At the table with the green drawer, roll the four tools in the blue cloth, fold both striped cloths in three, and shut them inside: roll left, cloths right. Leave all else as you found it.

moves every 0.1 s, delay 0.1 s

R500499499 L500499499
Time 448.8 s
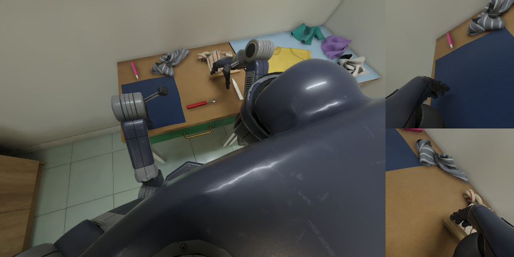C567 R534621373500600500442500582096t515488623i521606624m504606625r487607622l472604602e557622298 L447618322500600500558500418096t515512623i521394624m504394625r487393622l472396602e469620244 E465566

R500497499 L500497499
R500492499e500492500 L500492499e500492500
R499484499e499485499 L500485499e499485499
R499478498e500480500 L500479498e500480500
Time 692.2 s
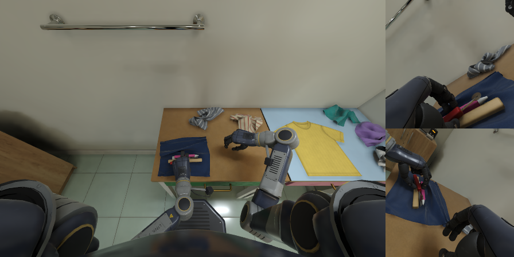C555 R550646319477597511412474541020t515529624i524564625m507564625r490540566l479539560e556636245 L493661309497579562513561422017t515469623i525438626m507436625r490458556l478458551e438627207 E500554

hold
Lt499504501
Lt499503501
hold
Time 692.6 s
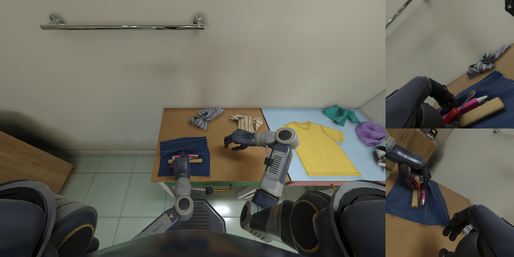C555 R550646319477597511412474541020t515529624i524564625m507564625r490540566l479539560e556636245 L493661309497579561513561422020t515473624i525438626m507437625r490458556l478458551e438627206 E500554

Lt500498500i500499500
Lt500496500i500498500r500501501l500501501
Lr500501502
hold
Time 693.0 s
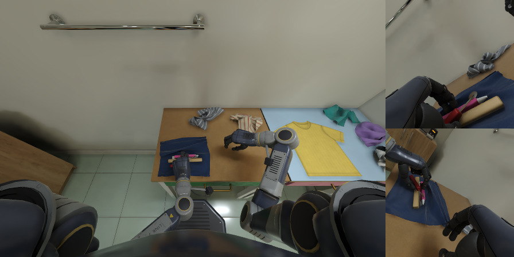C555 R550646319477597511412474541020t515529624i524564625m507564625r490540566l479539560e556636245 L493661309497579562513561422020t514471625i525436626m507437625r490459557l478459552e438627206 E500554

Ll500500501
hold
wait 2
Lt501494500i499505500m500503501r500501508l501502507
Lt501493500i499506500
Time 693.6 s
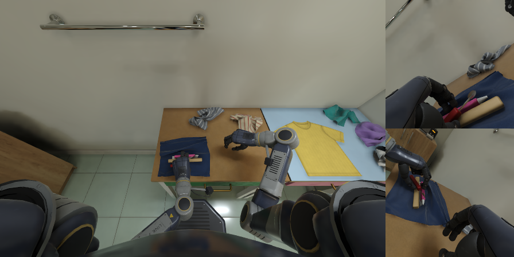C555 R550646319477597511412474541020t515529624i524564625m507564625r490540566l479539560e556636245 L493661309497579562513561422019t514470625i525436626m507437625r490459558l478459553e438627206 E500554

Lt501493500i499506500m500504501
Lt500499499i499501499m500505500
Lm500506499
Lt501491498i499505499m500502499
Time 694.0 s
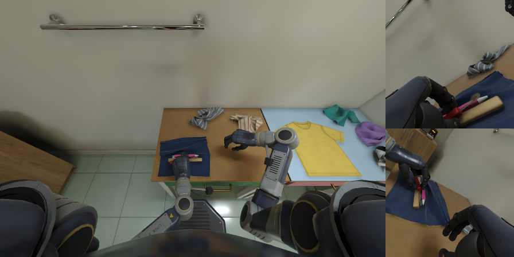C555 R550646319477597511412474541020t515529624i524564625m507564625r490540566l479539560e556636245 L493661309497579562513561422012t515467626i524440626m507441626r490460566l478461560e438627206 E500554

Lt501485496i499507499m499502498r500500497l501499498
Lt501483495i499508498
Lt501486496m499505498r500500497l501500497
Lm500506497r500500497l500500498
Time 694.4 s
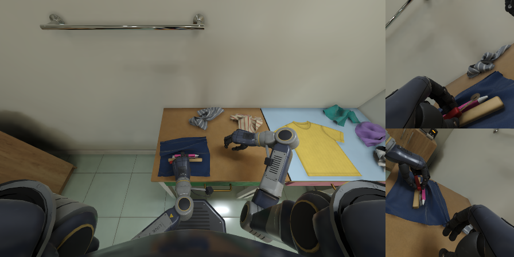C555 R550646319477597511412474541020t515529624i524564625m507564625r490540566l479539560e556636245 L493661309497579562513561422010t514465625i524440626m506441626r490460564l479460558e438627206 E500554

Lt503487496l500500498
L500499499r500500497l500500498
L500499498
Lr500499497l501499498
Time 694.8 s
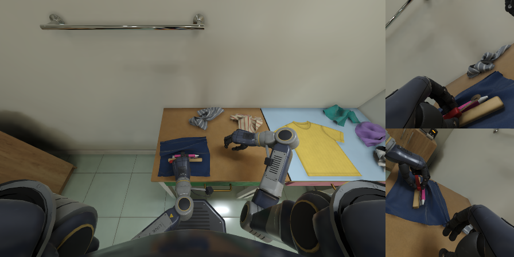C555 R550646319477597511412474541020t515529624i524564625m507564625r490540566l479539560e556636245 L493661309497579562513561422009t514465625i524441626m506441625r490460561l479460556e438627206 E500554

hold
L499498499r500499498l500499498
hold
L500499498r500499498l500499498
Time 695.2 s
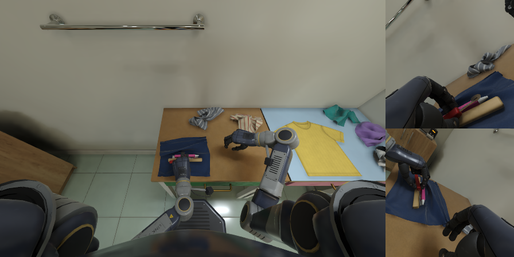C555 R550646319477597511412474541020t515529624i524564625m507564625r490540566l479539560e556636245 L493660309497579562513561422009t514465625i524441626m506441625r490459558l479459553e438627206 E500554

hold
hold
Lr499499499l500500499
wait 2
L499498500
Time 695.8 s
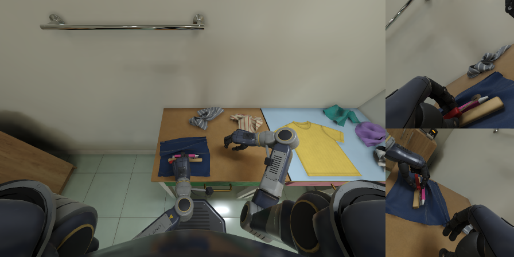C555 R550646319477597511412474541020t515529624i524564625m507564625r490540566l479539560e556636245 L493660309497579562513561422009t514465625i524441626m506441625r490458556l478458551e438627206 E500554

L499497500
L500496500
L500495500
L500494501
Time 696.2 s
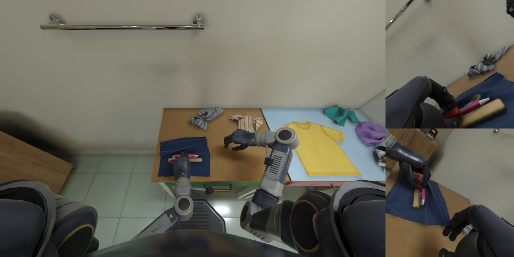C555 R550646319477597511412474541020t515529624i524564625m507564625r490540566l479539560e556636245 L493659309497579562513561422009t514465625i524441626m506441625r490458556l478458551e438627206 E500554

L500494500
L500494500
L499495500
L499495501t504487496i499508497m500505498r500499500
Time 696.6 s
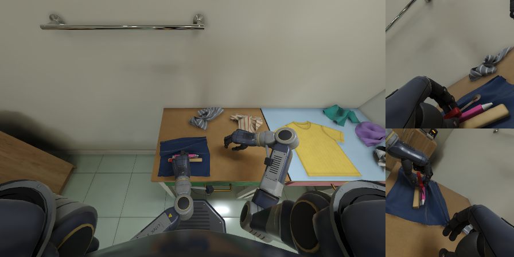C555 R550646319477597511412474541020t515529624i524564625m507564625r490540566l479539560e556636245 L493657310497579562513561422009t514465625i524441626m506441625r490458556l478458551e438627206 E500554

L500496500
hold
hold
hold
L500500500499501501500
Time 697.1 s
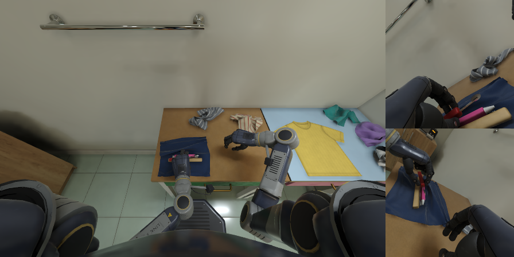C555 R550646319477597511412474541020t515529624i524564625m507564625r490540566l479539560e556636245 L493656310497579562513561422009t515466625i524441625m507441625r490457556l478458550e438627206 E500554

L500500501498502502500
L499500502497503502500
L499501502497504503500
L499501502497504504500
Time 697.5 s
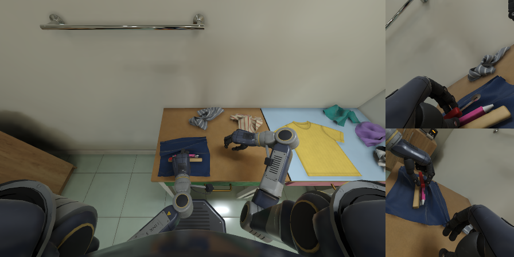C555 R550646319477597511412474541020t515529624i524564625m507564625r490540566l479539560e556636245 L493656311497580559509559420009t515466625i524441625m507441625r490457556l478458550e438627206 E500554

L500501502497504503500
L500500503497504503500
L500500502497504503500
L500501502497503503500
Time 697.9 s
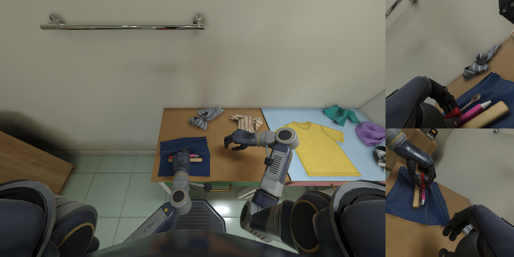C555 R550646319477597511412474541020t515529624i524564625m507564625r490540566l479539560e556636245 L493657312496583555501556417009t515466625i524441625m507441625r490457556l478458550e439627206 E500554

L499502501498502502500
L500503500
L500504499500501500500
L500504499
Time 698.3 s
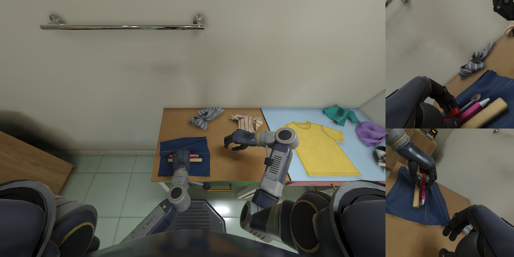C555 R550646319477597511412474541020t515529624i524564625m507564625r490540566l479539560e556636245 L493658313495585553496553415009t515466625i524441625m507441625r490457556l478458550e439627206 E500554

L500505499
L499504499
L499503499
hold
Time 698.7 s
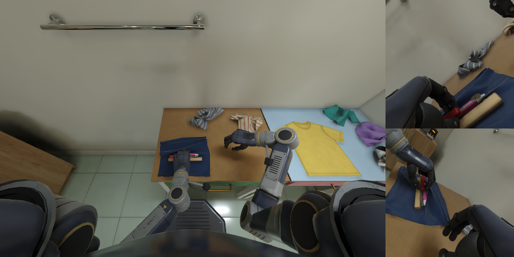C555 R550646319477597511412474541020t515529624i524564625m507564625r490540566l479539560e556636245 L493660313496585553496553415009t515465625i524441625m507441625r490457556l478458550e439627206 E500554

hold
Lt502491498i498507498m499504499
L500501500t501497499i499502499m500501499
Lt500501500i500499500m500499500
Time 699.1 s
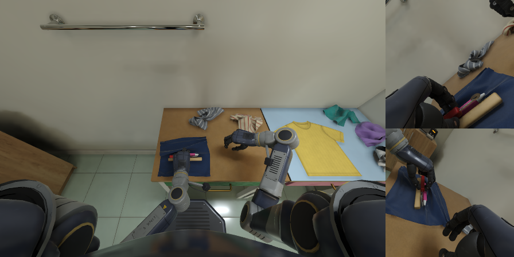C555 R550646319477597511412474541020t515529624i524564625m507564625r490540566l479539560e556636245 L493660313496585553496553415010t515465625i524440626m507441626r490457556l478458550e439627206 E500554

Lt500502500i500498500m500498500
Lt500503500i500497500m500497500
Lt500504500i500496500m500496500
Lt500505500m500497500r500502504l500501503
